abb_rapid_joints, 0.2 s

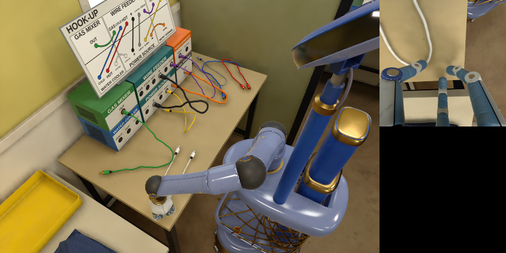R joints -98 59 -61 95 -125 -61 55, 328 418 834, 4 -3 -100, -82 57 -5, 34, tips 0 -43 147, 14 8 149, -14 8 149. Torso joints 500. Base. Camera -35 719 1911, 36 -53 -76, -85 -52 -4
MoveAbsJ [-98.0,59.0,-60.5,95.2,-125.3,-60.7,55.5], vmax, fine, tool0;
g_MoveTo 34.4;
Set_thumb [0.0,-42.6,146.6];
Set_index [13.9,8.5,148.9];
Set_middle [-14.5,8.2,148.8];
Set_torso [500.3];
Set_base [0.0,0.0,0.0];

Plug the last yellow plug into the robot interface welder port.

MoveAbsJ [-98.3,56.1,-63.0,97.6,-127.1,-62.0,55.4], vmax, fine, tool0;
g_MoveTo 28.2;
Set_thumb [0.0,-42.6,147.1];
Set_index [10.2,6.1,146.5];
Set_middle [-9.6,5.8,146.4];
